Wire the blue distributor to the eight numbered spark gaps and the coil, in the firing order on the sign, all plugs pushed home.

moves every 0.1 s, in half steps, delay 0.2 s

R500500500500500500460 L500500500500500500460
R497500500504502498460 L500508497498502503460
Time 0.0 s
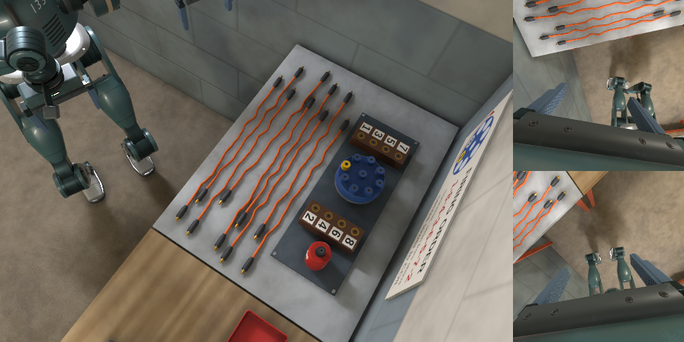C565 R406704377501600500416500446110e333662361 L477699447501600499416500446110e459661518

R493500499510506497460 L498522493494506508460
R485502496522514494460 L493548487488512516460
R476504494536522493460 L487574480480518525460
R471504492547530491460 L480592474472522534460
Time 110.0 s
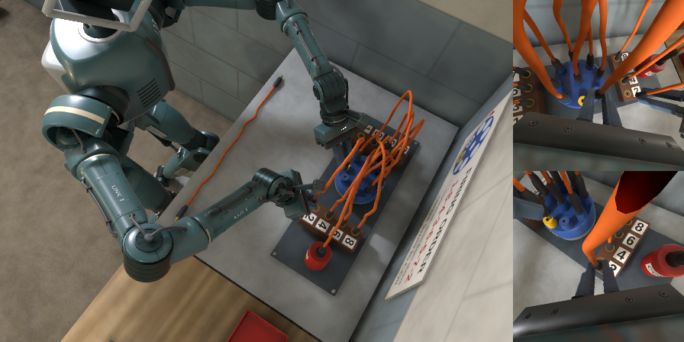C565 R548760350558581512521500402014e460693300 L567748369531581450415500447014e517702463

R502502501 L501502498
R500500500
hold
hold
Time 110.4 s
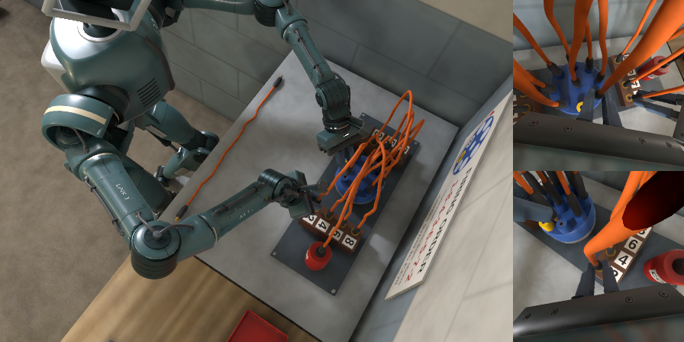C565 R549762350558581512521500402014e461693300 L568749368531581450415500447014e517703462

R500504500 L500504500
R502510501 L500510500
R502516501 L501516498
R500518500 L501518498
R498522499499500502500 L500524500502500501500
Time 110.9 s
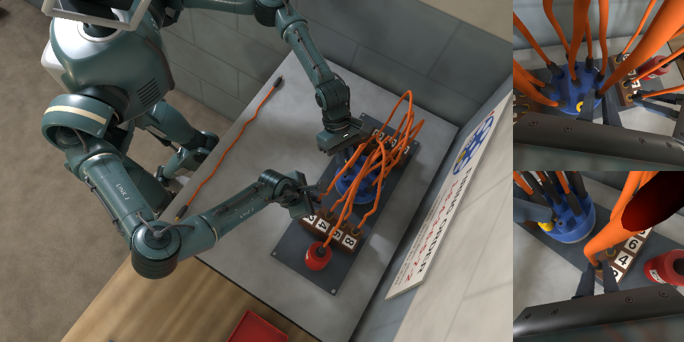C565 R549763351558581512521500402014e461694300 L568750368531581450415500447014e516704462

R497526498500500503500 L499528502503500502500
R495534496501502506500 L500536503505500504500
R494544495500502510500 L500544503506500505500
R492546497 L499548504
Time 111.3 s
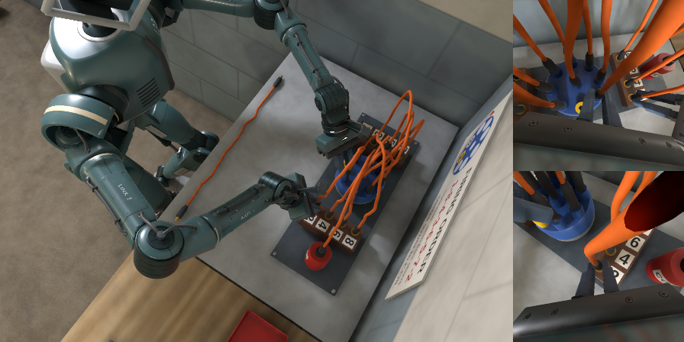C565 R549766350558580512521500402014e462696301 L568754368531581450415500447014e516706461

R492546497 L499544504508500506500
R494528498499500507500 L500530503506498505500
R497516498499500504500 L500516503505498504500e501494496
R498504499 L502504501502500501500
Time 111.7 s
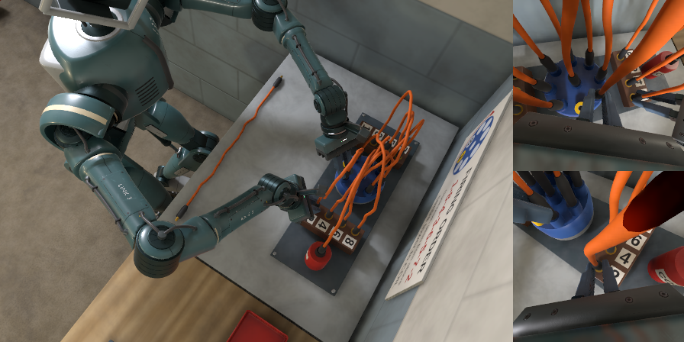C565 R549768350558580512520500402014e462697301 L568755368531581450415500447014e516707461

R500496500499500502500 L500496500
R500494500 L500494500500500500500
hold
hold
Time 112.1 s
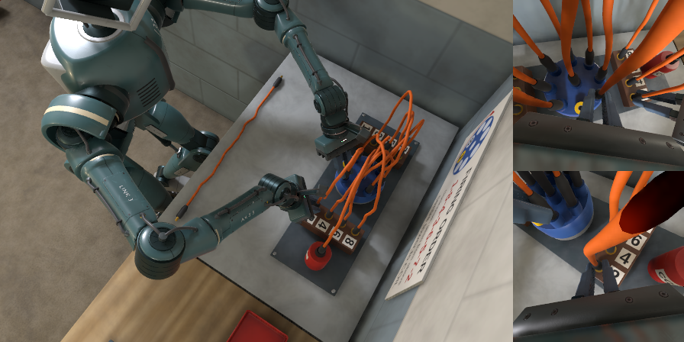C565 R549768350558581512520500402014e462697301 L568755368531581451415500447014e516706462

R500498500
hold
L500494500
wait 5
R500498500500500500510 L500494500498500499510
R500500500500500500508 L500494500498500499508
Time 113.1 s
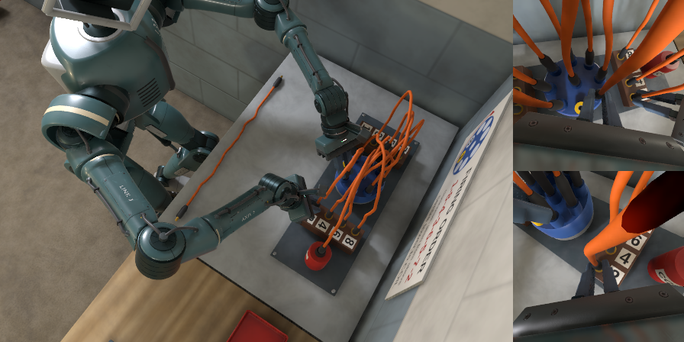C565 R549768350557581512520500402014e462697301 L568755368531581451415500447014e516706461

hold
R497502500
R497496500 L500502503
R496484499 L498492506
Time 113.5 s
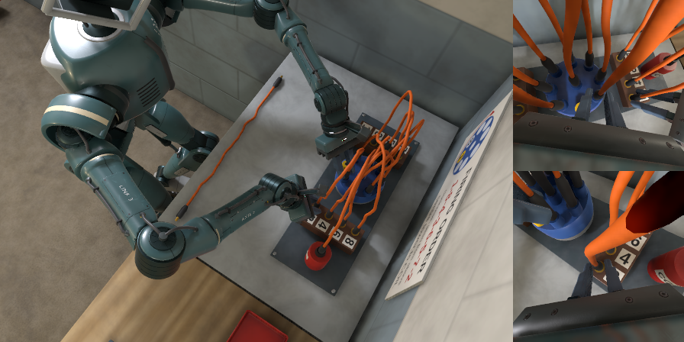C565 R549768351557581512520500402022e462697301 L568754368531581450415500447022e516705462

R491476498 L494478508
R480464497 L488466516
R467454497 L482456527
R453448492498498499500 L474450543
